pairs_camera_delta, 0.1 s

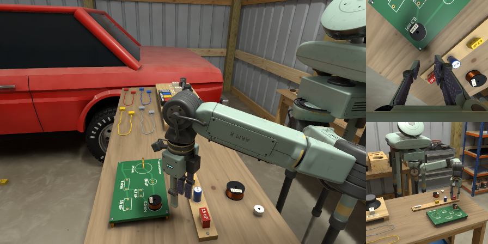R -9 194 565, -3 90 44, 57 -34 75, 34. Base. Camera 512, 3 -90 -44

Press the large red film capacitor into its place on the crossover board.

position x=+13 y=+1 z=-4 rotation rx=-0.3 ry=+8.1 rz=+3.9 | base forward=+0 left=+0 turn_left=+0.0
